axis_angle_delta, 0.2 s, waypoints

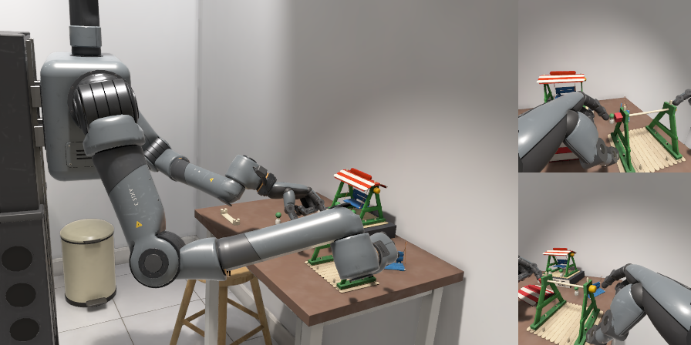R 594 -329 99, 17 69 -71, 94 10 32, 50, tips 17 2 124, 28 92 125, 6 44 75, -13 40 67. L 576 -105 99, 27 -62 -74, -96 -16 -21, 32, tips 16 -13 123, 27 -80 125, 6 -44 75, -13 -40 66. Base. Camera 19 -1148 579, 35 89 -29, 94 -35 5

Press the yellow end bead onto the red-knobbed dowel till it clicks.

right position: -1.0 -0.2 -0.4; rotation: -0.41 0.90 -0.11 4.6; gripper: 5.0; thumb: 0.0 0.0 -0.1; index: 0.0 0.0 0.0; middle: 0.0 0.0 0.0; ring: 0.0 0.0 0.0
left position: -0.4 0.1 -0.2; rotation: 0.20 -0.34 -0.92 3.8; gripper: 3.2; thumb: 0.0 0.0 0.0; index: 0.0 0.0 0.0; middle: 0.0 0.0 0.0; ring: 0.0 0.0 -0.1
base: 0.0 0.0 0.0
